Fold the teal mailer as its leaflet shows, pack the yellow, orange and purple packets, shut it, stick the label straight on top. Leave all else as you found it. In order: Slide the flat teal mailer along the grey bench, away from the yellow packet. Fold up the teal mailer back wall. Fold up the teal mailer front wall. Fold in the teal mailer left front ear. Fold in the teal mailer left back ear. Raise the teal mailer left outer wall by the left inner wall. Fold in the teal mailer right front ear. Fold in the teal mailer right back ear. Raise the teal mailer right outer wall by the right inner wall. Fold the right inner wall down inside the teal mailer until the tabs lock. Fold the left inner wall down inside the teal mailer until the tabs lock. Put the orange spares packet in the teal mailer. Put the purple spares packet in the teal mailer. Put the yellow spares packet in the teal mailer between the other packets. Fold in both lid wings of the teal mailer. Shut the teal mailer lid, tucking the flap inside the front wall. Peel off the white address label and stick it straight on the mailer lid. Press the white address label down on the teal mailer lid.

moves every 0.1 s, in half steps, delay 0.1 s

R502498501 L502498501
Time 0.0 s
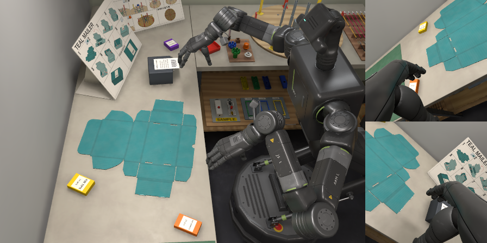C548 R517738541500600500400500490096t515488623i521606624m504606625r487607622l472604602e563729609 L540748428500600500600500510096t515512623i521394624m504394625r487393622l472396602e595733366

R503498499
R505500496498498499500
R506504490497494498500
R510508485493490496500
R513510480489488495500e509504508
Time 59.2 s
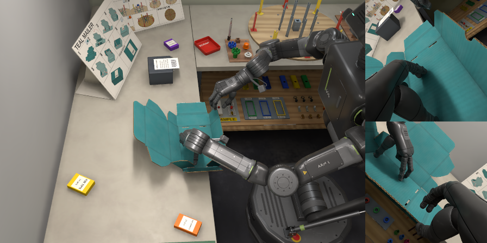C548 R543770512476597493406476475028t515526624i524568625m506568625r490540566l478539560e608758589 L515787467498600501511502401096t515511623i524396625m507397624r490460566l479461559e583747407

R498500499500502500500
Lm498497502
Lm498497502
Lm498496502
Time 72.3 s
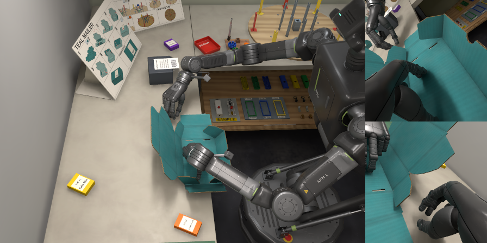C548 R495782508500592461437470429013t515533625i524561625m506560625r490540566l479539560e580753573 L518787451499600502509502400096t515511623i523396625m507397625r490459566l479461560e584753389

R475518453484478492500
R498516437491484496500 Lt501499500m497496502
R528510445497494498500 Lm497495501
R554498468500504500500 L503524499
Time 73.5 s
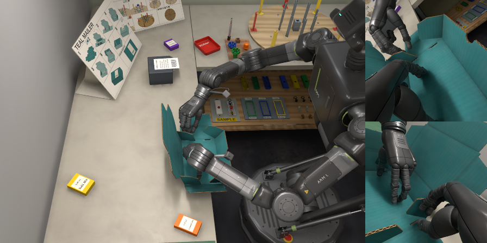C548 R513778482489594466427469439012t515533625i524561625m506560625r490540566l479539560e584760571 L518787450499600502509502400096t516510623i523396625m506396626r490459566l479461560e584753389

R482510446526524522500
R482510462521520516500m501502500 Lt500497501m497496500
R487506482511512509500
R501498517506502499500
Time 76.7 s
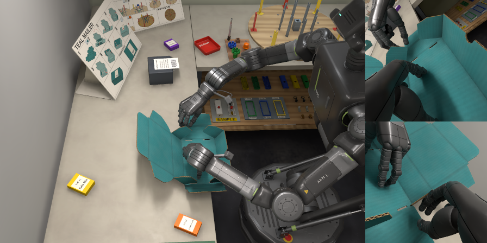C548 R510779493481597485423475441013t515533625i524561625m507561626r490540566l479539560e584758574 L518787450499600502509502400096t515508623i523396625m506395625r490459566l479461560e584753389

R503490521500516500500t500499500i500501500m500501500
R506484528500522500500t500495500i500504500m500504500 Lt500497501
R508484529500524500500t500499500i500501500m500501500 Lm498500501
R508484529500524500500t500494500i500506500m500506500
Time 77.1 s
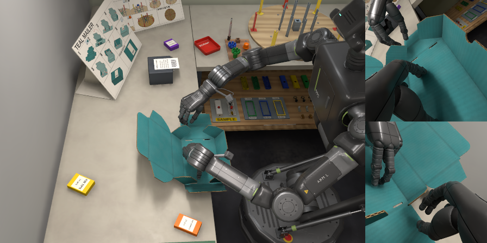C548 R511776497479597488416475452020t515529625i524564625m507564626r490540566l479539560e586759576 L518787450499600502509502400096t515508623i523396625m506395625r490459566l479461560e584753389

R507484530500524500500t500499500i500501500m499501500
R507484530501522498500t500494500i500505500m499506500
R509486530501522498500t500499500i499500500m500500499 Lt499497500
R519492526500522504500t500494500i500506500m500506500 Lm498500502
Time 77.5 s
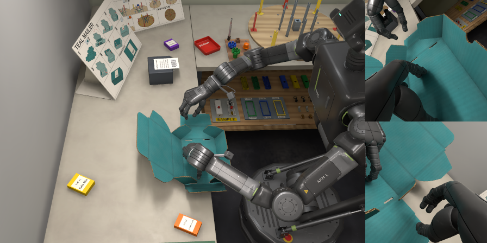C548 R513773504477597491409476466029t515525625i524568625m506569626r490540566l479539560e588760577 L518787451499600501509501400096t515508623i523396625m506395625r490459566l479461560e584752389

R533498523499524513500t501500500i500501500m500501500
R543502523498524518500t500494500i500506500m500506500
R546504520497524519500t500499500i500501500m500500499e547526516 Lt500497501
R546504520495524518500t500494500i500506500m500506500
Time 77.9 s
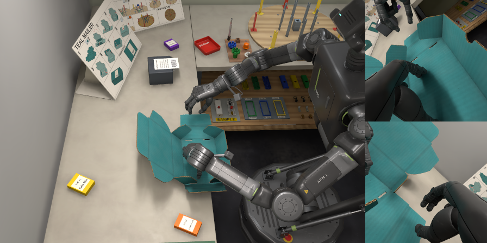C548 R520773508466594494408465482037t515521625i524573625m506573625r490540566l479539560e596765580 L518787450499600502509502400096t515508623i523396625m506395625r490459566l479461560e584753389

R545506519495524518500t500499500i500501500m500501500
R546512518497518524500t500494500i500505500m500506500
R546520513498510529500t500494500i500505500m500505500
R547526511499504535500m500505500
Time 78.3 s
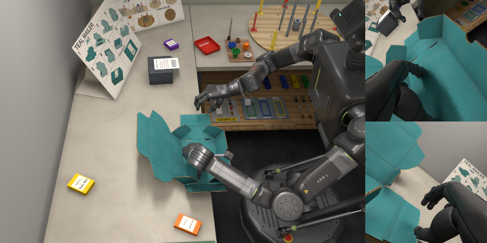C548 R529775512450586496414450495046t515516625i524577626m506578625r490540566l479539560e609770582 L518787451499600502509502400096t515508623i523396625m506396625r490459566l479461560e584753389

R546530510498502537500 Lt500498500
R538544508498498537500e590508522
R526560505497492534500e579504517
R498554499499492523500e542504505 Lm499500502
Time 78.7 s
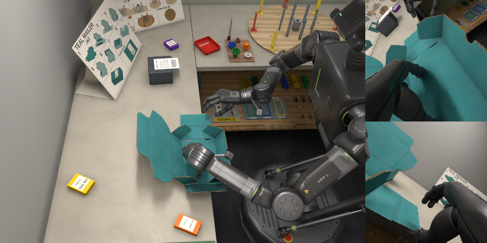C548 R537783513430571494429430495052t515513625i524580625m506580625r490540566l479539560e627773587 L518787450499600502509502400096t515508623i523396625m506395625r490459566l479461560e584752389

R466532497 Lt500497501
R443510497 Lt501497501
R440506497
R456478495 Lm499500501
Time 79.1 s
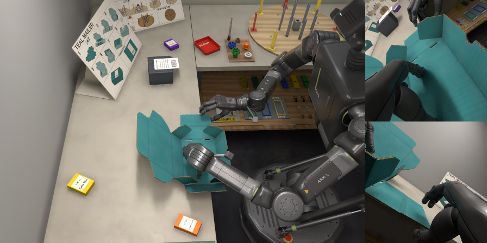C548 R528787513427568493432427493052t515513625i524580625m506580625r490540566l479539560e624774584 L518787451499600502510502400096t515507623i523396625m506396626r490459566l479461560e584752389

R474446495 Lt500498500
R486424489501498498500e457486504
R489422481500498496500e449484498
R486424470501496491500t501503500e438486489 Lt500499500
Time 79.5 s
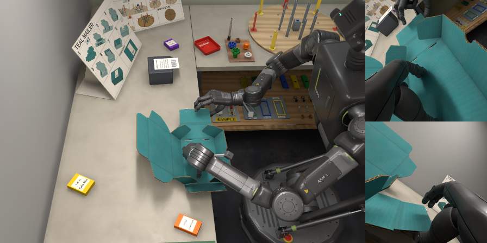C548 R525775510428569492431428493054t514511625i524580625m506580625r490540566l479539560e616772583 L518787451499600501510501401096t516507623i523396625m505395625r490459566l479461560e584752390

R484430461503494485500e429486478
R481442455503490476500e417482470 Lm501501501
R481456452504488467500t501504500e411476464
R482466450507486464500t501504500e410470459 Lm502501501
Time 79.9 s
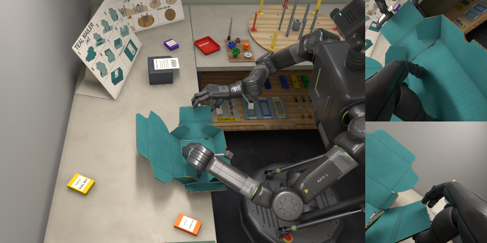C548 R522764502440579490422439487053t515512625i524580625m506580625r490540566l479539560e600769578 L518787451499600501510501401096t516507623i523396625m505395625r490459566l479461560e584752390

R484474451508486462500t501504499
R486480451509482463500 Lm502501502
R489486450508480465500 Lm502501502
R491492447508476469500t500499500
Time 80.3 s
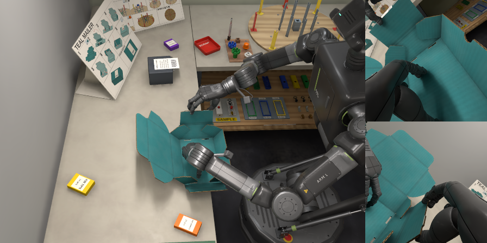C548 R520760492463592490412461474049t516516624i524580625m506580625r490540566l479539560e585762569 L518787451499600501510501401096t516507623i523396625m505395625r490459566l479461560e584752390

R491496440508472472500t499498501
R493500434511470476500 Lm502502501
R493506429510470478500
R493514422510470480500t500499500m501502501 Lt498499500m503502501
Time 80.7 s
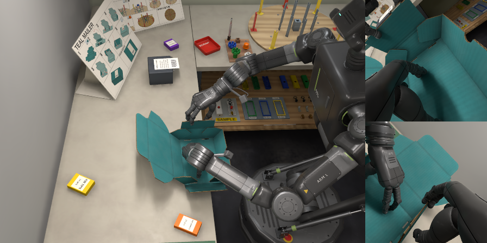C548 R520760479481598491413479455050t515514625i524580626m505578625r490540566l479539560e575756559 L518787451499600501511501401096t516507623i523396625m506395625r490459566l479461560e584752390

R493520422509472482500 Lm503502502
R501506469503484492500m502506502
R510482537494498506500m502509502
R509470589494502510500i498498499m502509501e526500586 Lm502503502
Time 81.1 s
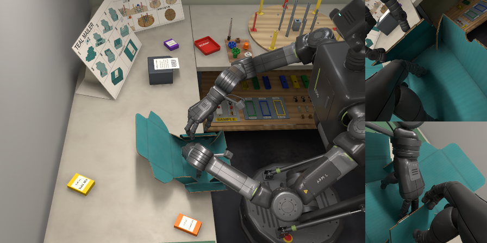C548 R520761473488599492418485444052t515513624i525583626m506578625r490540566l479539560e572754555 L517787450499600501511501401096t516507623i523396625m507394625r490459566l479461560e583752390

R503474602m502507501
R498468603497492501500i498494500
R499460594498484499500i498494500
R499464564500486500500i498493500
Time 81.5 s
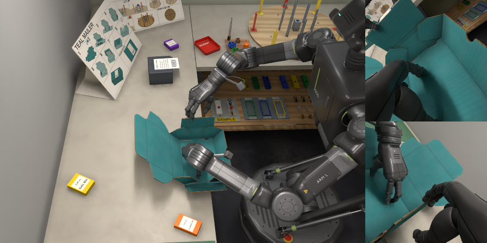C548 R520754493486598489421482441054t515513624i523580625m507584626r490540566l479539560e577751572 L517787451498600501511502401096t516507623i523396625m507395625r490459566l479461560e584752389

R500482529i500498500m500499500 Lm502504502
Ri501501500m499496499
Ri501502500
hold
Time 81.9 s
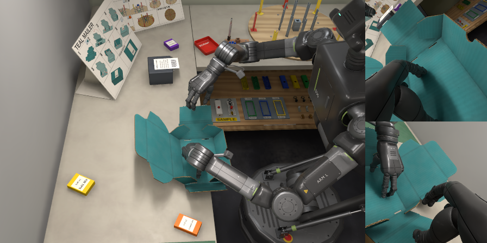C548 R520752496486598489423483439052t515513624i523580625m507581625r490540566l479539560e578749575 L517787451498600501511502401096t515507623i523396625m506395625r490459566l479461560e584752389

Rm499499500
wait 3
Lm502504502
hold
hold
Lm502505501
hold
hold
Lm501505502
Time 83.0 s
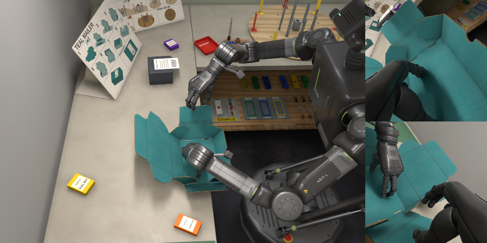C548 R520752496486598489423483439052t515513624i523580625m506580625r490540566l479539560e578749575 L517787451499600501511501401096t515508623i523396625m506395625r490459566l479461560e584752390

hold
hold
Lt499498501
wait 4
Lm502505503
R498496503497500498500t500497500i500504500m500504500 L507518497t499498500
R491488521488506490500t500491500i500509500m500509500 L507492497
R484480540477512480500t500486500i500514500m500514500 L507466497493498496500t499496502i500503501m501506501
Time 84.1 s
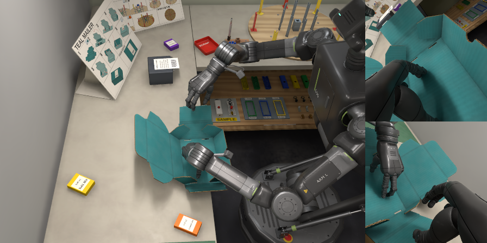C548 R519752497487598488423483439056t515512624i523582625m506582625r490540566l479539560e578749575 L518787451499600501511501401096t515507623i523396625m506395626r490459566l479461560e583752389

R478480550473514476500t500483500i500517500m500517500 L504452500492484495500t500498501i500505500m500504499
R474488552471514474500t500486500i500511501m500514500 L505450503493470496500
R470498550471514474500 L508458503494462494500t501500500i500502500m499497499
R465508547471514474500i500502500 L509458501496460495500t501491501i500502501m500504500r500500499l500499499
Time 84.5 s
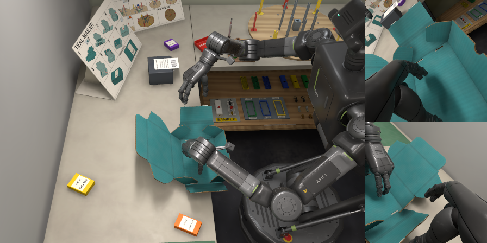C548 R515749506502595470415486450094t515492624i524601626m506601625r490540566l479539560e581749579 L519779451502600497524497403088t515504625i523401625m507400626r490459566l479461560e583750387

R463516543471514474500 L509460501494460494500t500501500i500501500m500502500r500501500l500499500
R463522538471514474500 L509462501494460494500
R464528534473514476500 L511464502496462495500
R463532531472514477500 L515464503496462495500l500501500
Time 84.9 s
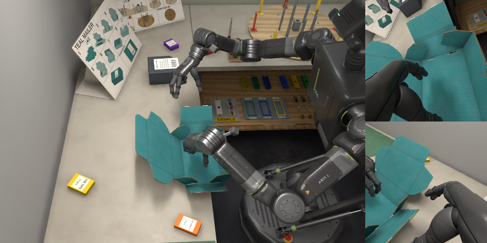C548 R508752514515586450408493461096t515492624i524602626m506603625r490540566l479539560e583752579 L520771451507600495550492414087t515504625i523402625m506402626r491460566l479460560e583748385

R466538528472516477500i500501500 L518464502496460495500
R469542523473516476500 L518466502494460494500e494484494
R470544517471514474500 L521468501496460495500
R471548512473514476500 L524470503496460495500
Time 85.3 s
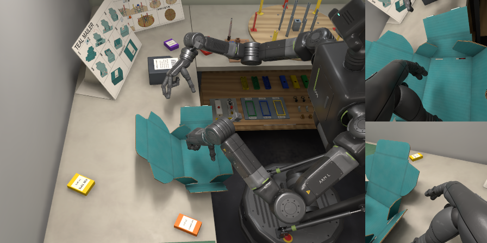C548 R501759518523571433404503471096t515491624i524602626m506603625r490540566l479539560e583755576 L523764451512599494571487431088t515505625i523402625m506402626r491460566l479461560e582745384

R475552505471514474500 L528472504497460493500
R479554496475514477500 L529474507495462492500
R483562470483508486500 L532480506494462494500
R487564454493504496500 L534488510496460495500
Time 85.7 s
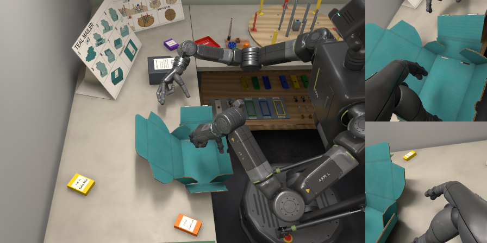C548 R495770518526552419403514478096t515491624i524601626m506603625r490540566l479539560e582759570 L529759452517598496587483453088t515505625i523402625m506402626r491460566l479461560e580744385

R495544463 L536496511496460495500e491496511
R500516486 L535504513497460493500e488482504
L531510515494460494500e485468497
L525520516494460494500e484466499
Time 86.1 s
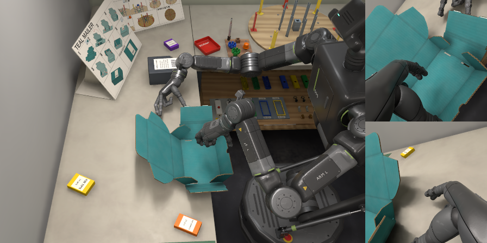C548 R494777512526551418403515478096t515491624i523601626m506603625r490540566l479539560e582761567 L536759455522598499596479480088t515505625i523402625m506402626r491460566l479461560e578741386

L518526516496460495500e482468505
L514528516497462493500e482470510
L508530517497462493500e480468516
L505534515496464495500e480468516
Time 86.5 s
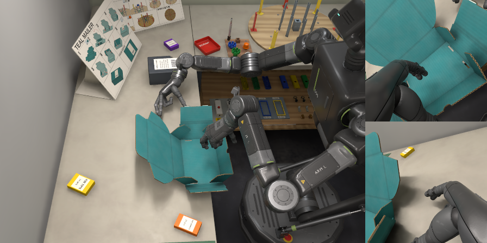C548 R494777512526551418403515479096t515491624i523601626m506603625r490540566l479539560e582761567 L539764458525597502596475507088t515505625i523402625m506402626r491460566l479461560e575734388

L499544509498476496500e490482508
R501498498 L494554501e502504501
L492558497e508520498
L493558496
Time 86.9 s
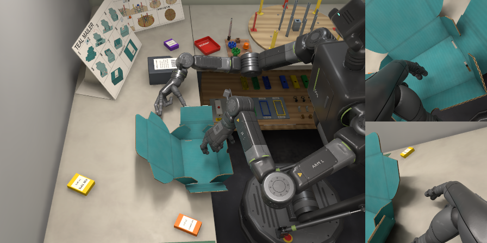C548 R494777513526551418403515479096t515491624i523601626m506603625r490540566l479539560e582760566 L538774460527596504594473521088t515505625i523402625m506402626r491460566l479461560e574734389

L494546498
L500534500
L502526501
L503524499t501499500
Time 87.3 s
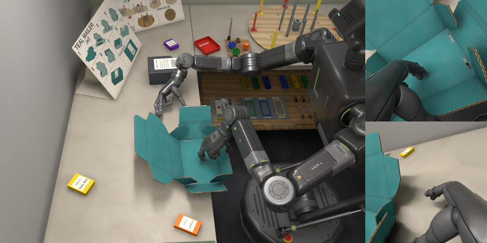C548 R494777512526551418403515479096t515491624i523601626m506603625r490540566l479539560e582761566 L537783460527596504594473521089t515506624i523402625m506402625r491460566l479461560e575737389

L504518498t501498500
L504518498
Lt501496500i501499500
Lt501495501
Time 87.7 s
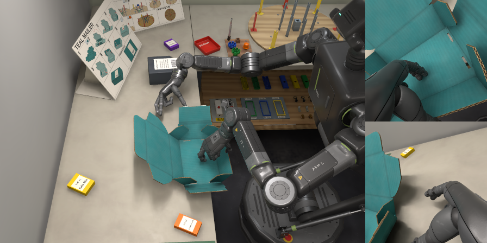C548 R494777512526551418403515479096t515491624i523601626m506603625r490540566l479539560e582760566 L537784460525597504595475521089t515507623i523403625m506404625r491460566l479461560e576738389

Li501498500m501496500
hold
Lt501495502i501497500
R500496500 Lt501494502m501495501
hold
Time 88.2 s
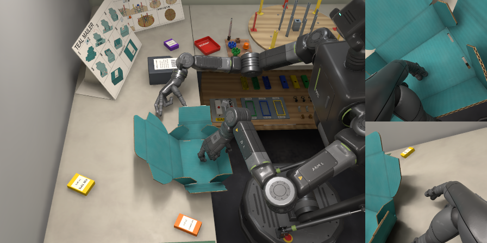C548 R494777512526551418403515479096t515491624i523601626m506603625r490540566l479539560e582760566 L537784460524597504595475521089t515507624i523403626m506403625r491460566l479461560e576738389

hold
Lt502492501i501497499
Lm500495500
Lm500497500
R501496484499502490500 Lt500496501i501499500m500500501
R502490461496504476500 L499518497t500492501i500502500m500503500r500499499l500500499
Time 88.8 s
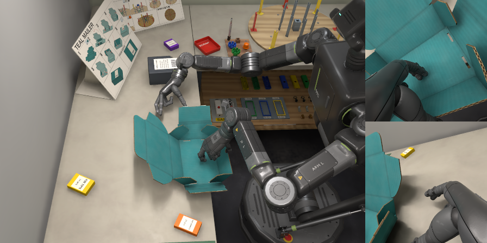C548 R494777512526551418403515479096t515491624i523601626m506603625r490540566l479539560e582760566 L537784460524597504595475521087t515505624i523402625m506403625r491460566l479461560e576738389

R501486443494502465500 L495518497500498493500t500490502i500503501m500504501r500500497l500499498
R501488439493498462500 L495518497t501490502l501500497
R501488439491494466500t500499500i500502499m500501500 L495520497m500502500r500500497l501500497
R502490437491492470500i500501500m501500500 L495522497499498494500t501489502i501500500r500500497l500500498
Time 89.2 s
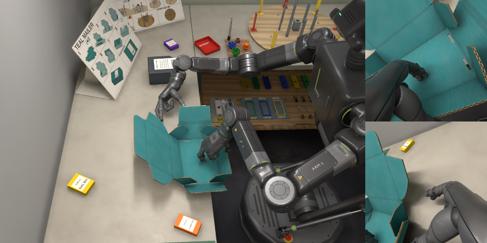C548 R495774502536540416409536478096t515491624i523601626m506603625r490540566l479539560e576757559 L536784460525597505594475522083t514504624i523407626m506407626r491460564l479461557e575738389

R505492432492488478500t500498500i500504499m500502500 L496522495t501490501i501500500m500502500l500499498
R511496424495484490500t500501500i500503499m500499500 L498522496498498492500t501490501i501499500m500503500r499500497l500499498
R515498436495488492500i501500500 L498522496t501490500i501499499m500505500l501499498
R517498463496498488500t501503501i501500500m500499500 L499522497498498492500t500491500i501498499r500500497l500499498
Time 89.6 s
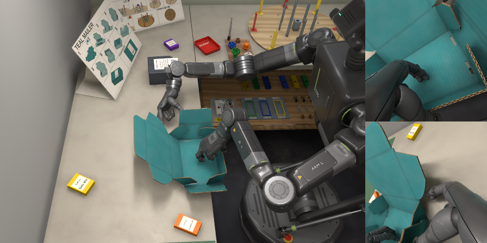C548 R497773488548530418417546468096t515489623i523603625m506603625r490540566l479539560e571754550 L534784460524597505594475523068t515495625i523414627m506409625r490460560l479460554e575738390

R519500486495506482500t500503501i500501499 L499522497498498492500t500492499i501498499m500504499r500499498l500499498
R522500492494508480500t500506502i499500500m500498500r500500499l500500499 L501520498t500491499i501501500m500506500r500499498l500499498
R522498492495508478500t500509502i499498501m500495501r500500497l500500497 L501520498498498492500t501490499i501502500m500508500
R522498492495506478500t500509502i500498501l501500497 L501520498498498492500t501490499i501503500m500509500r500499499l500499499
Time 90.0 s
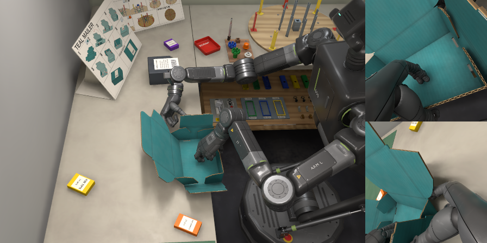C548 R501772484549521415422555469091t515495625i523601626m506602625r490540566l479539559e573757551 L532785459525597505594475525053t515486624i523419625m506416625r490459558l478459552e575738390

R522496492495506478500t501507501i500497501m500496500r500500497 L504518498t500490499i501504500m500508499r500499499
R524498492495506478500t501505501i500497501m500496500r500500497l501501498 Lt500490499i500504500m500506499
R519498493496506483500l500500498 L506518499r500499499
Rt500502500i500499500r500500497l500500498 Lt501492499i500503500m500501500
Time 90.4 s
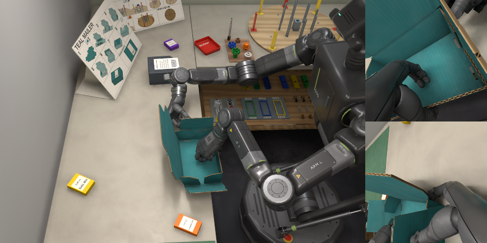C548 R505772483547511413430565471079t515504627i523597627m507598625r491540562l479540556e576760552 L532785459525597505593475526044t515483624i523423625m506425624r490458557l478458551e575738391

Ri500499500m499497500r500500497l500500498 Lt501495500i501500501m500499501r499499499
Rl500501498 Lt501497500i501498501m500498501r499499501
R504500493506506502500t500502500i500499500m499496500r499501497l500501498e506504513 Lt501498500i501497501m500497501r500500502l501501502
R508498488514516504500l500501498 Lt501499500i501496501r500501503l501502503
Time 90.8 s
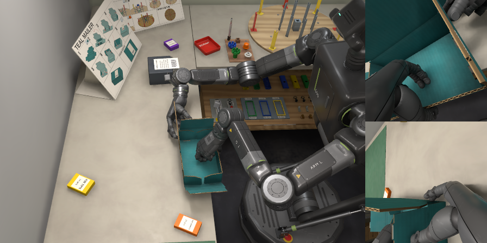C548 R505772483546510412431566471077t515505627i523596627m507597625r491540559l479540553e577761553 L532785459525597505593474526044t515484624i523425624m506424625r490457557l478458551e575738391

R510498485520524506500t501503500i500499500 Lm500498500r500501503l501502503
R511500483521528509500r500501499l500501499 Lt501499500r500501503l500501503
R511500483520526513500i500499500l500501499 Li501495501m500498500r500501503
R509502482520524517500t501503499m499497500r500502499 Lr500501503l500500502
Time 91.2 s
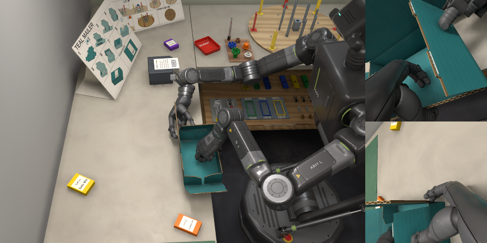C548 R506772481530523408424565492074t514506626i523595627m507596625r490541557l478541551e582765558 L532785459526597504593474526046t515486624i523425624m506423625r490459561l479460555e575738391

R508506484520524520500m499497500 Lt500499500
R508508484518522524500i500499499m499497500 Lr500500502l501501502
R509508487516518527500t501504500i500497499m500496500 Lm500498501
R508510488514516530500t500505500i500496499m500495500
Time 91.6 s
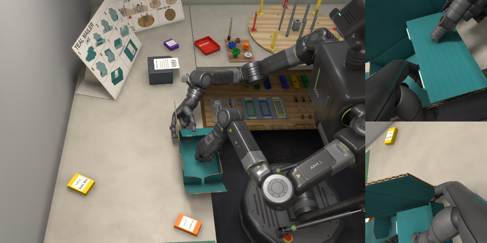C548 R507773478512538408416553511071t515507626i523593627m506593625r490543556l478542551e586768560 L532785459526597505593474526047t515486624i523425624m506423625r490460563l479461557e575738391

R505508492511512524500t500506500i500496500m500495500
R503506495506506513500t500506499m500495500 Lr500500501
Rt499507499i500497500m500495500
Rt499507499i500497500m500494500
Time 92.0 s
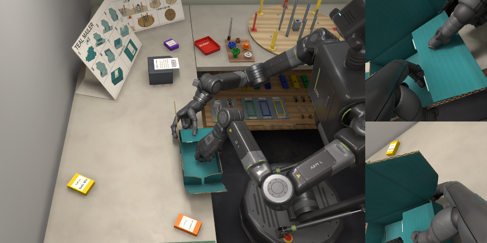C548 R507775477500544410411541520065t517510625i523589626m507591625r490543556l478542551e589770560 L532785459526597504593474526047t515486624i523425624m506423625r490460564l479461558e575738391

Rt498508499i500496499m500493499
Rt499512499i500495499m499490499 L507510497i500494501
Rt499515499i500494500m499489499 L509490497t500500501l500500501
Rt498509499i500498500m500493499 L512470496t500501501m500496501r500500501
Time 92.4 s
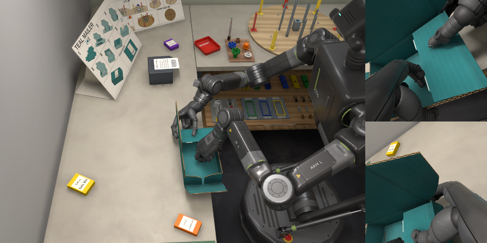C548 R507775477500544410411541520056t518514625i523583625m506587625r490543556l478542551e589771560 L532785459526596504593474525048t515486624i523424625m506422625r490460565l479461558e574738391

Rt498508499i501496500m500491500 L514456497501504506500t500502500i500496500m500497500l500500501
Rt497504499 L517454499502510516500m500497500r500500501l500500501e504478479
Rt497503500m500494500r500500501l501499501 L518462497503514525500
Rt497502500r500500502l501499502 L517466499503516528500t500501500i500499500
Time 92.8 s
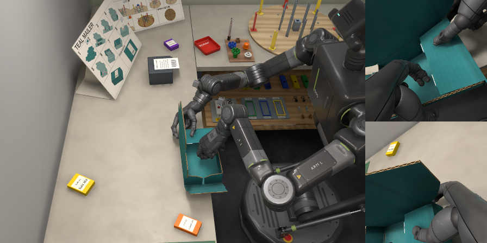C548 R507775477500544410411541520048t518517624i524579625m506582625r490543556l478542551e590770560 L534778459521598504595479521054t515487624i523419625m506419626r490460566l479461559e575734387

Rt497501500i500501500r500499503l501499503 L518470497504516531500
Rt497500500r500499503l500499503 L519470500504516531500
Rm500498500r500499503l500499503 L519470500504518531500
Ri500501500r500499503l500499503 L518472502504518531500
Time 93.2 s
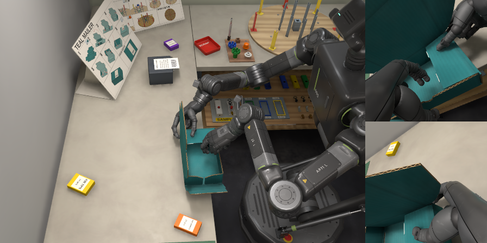C548 R507775477500544410411541520049t518516625i524579625m506580625r490541560l479540554e590770560 L537771459499600505600500510055t515488624i523418625m506418626r490460566l478461560e579734381

Rt497500500r500499503 L516482512504514531500
L513494528504512531500
Ri500501500r500500502l501500501 L511500535504510531500e497518512
L510502537503510533500e497520515
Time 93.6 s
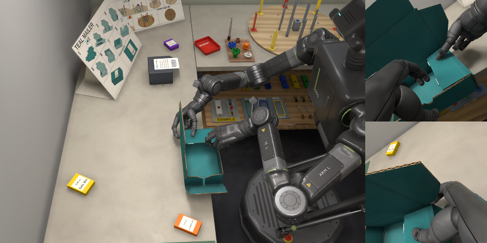C548 R507775477500544410411541520051t518515625i524580625m506581625r490540563l478540557e590771560 L539769462478597509598522500055t515488624i523418625m506418626r490460566l478461560e581736380

Rm500499500l500500501 L510506537503510533500e499526516
R501496503 L510514540503510533500e503534521
R500490512501498498500t498499500i500502500m500501500r500500501l500500501 L506532542504508531500e505542525
R495482530504496498500t498498500m500502500r500500502l500500501 L504540543505506529500e506544528
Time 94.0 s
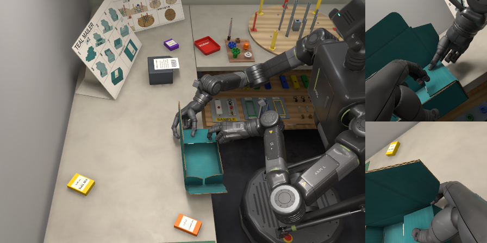C548 R507775477501544410411541520052t517514625i524581625m506581626r490541564l478540558e589770560 L539770470458590513590543494055t515488624i523418625m506418626r490460566l478461560e581742384

R490484567506490502500t498493500i500506500m500506500l500500501 L502530527503504518500
R488488592507484507500t499496500i500502500m500503500l500500501
R496492581506478516500t499496500i500503500m500503500
R506494547504474524500i500501500 L502502501500500500500
